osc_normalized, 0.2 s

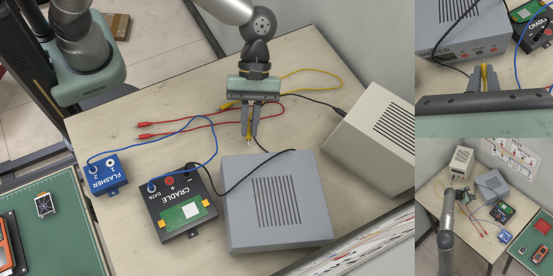R 316 -551 81, -33 -63 -70, -89 46 1, 11. Base. Camera 80 -816 757, 19 38 -90, 91 -42 1

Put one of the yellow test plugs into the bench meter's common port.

[-0.001, -0.025, -0.108, 0.009, -0.003, 0.145, 1.00, 0.000, 0.000, 0.000]
